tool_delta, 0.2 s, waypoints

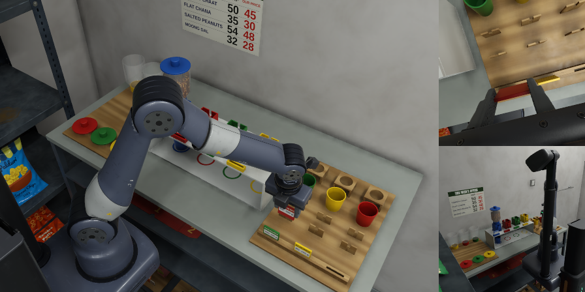R 192 905 705, 12 98 17, 82 0 -57, 49. Base. Camera 1053, 0 69 72, 100 -1 0

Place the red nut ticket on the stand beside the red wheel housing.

R510447487501500500495 B500500500
